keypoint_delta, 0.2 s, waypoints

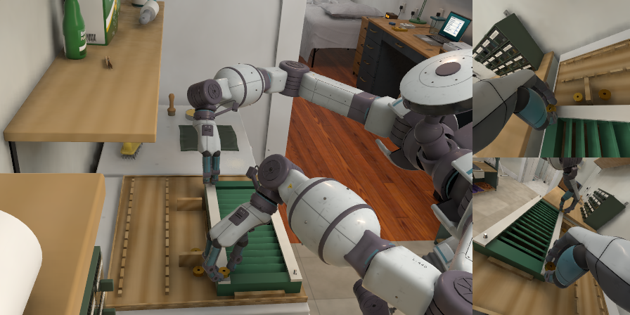R -28 745 1236, 1 100 -4, 7 -4 -100, 19, tips 21 38 153, 33 78 154, 9 77 153. L 28 745 829, -2 100 -4, 80 4 60, 18, tips 22 -42 152, 34 -78 154, 9 -83 154. Base. Camera 825, 3 48 88, 100 -7 0

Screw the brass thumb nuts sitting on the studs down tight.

R504498499505499485487501516t502510497i499494498m500497499 L503499497488499489507501521t502483494i498511496m499512496 B500500500
